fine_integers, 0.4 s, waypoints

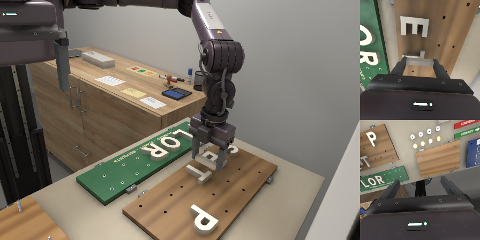R 433 -34 323, 0 0 -100, 0 -100 0, 110. L 481 361 61, 1 0 -100, 98 18 1, 69. Base. Camera 851 -98 479, -65 60 -46, 65 76 9
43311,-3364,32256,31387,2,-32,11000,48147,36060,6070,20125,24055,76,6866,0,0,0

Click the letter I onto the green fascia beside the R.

43393,-3383,32223,31396,5,-20,11000,36042,28057,6016,20152,24055,-26,5482,-13,-7,0
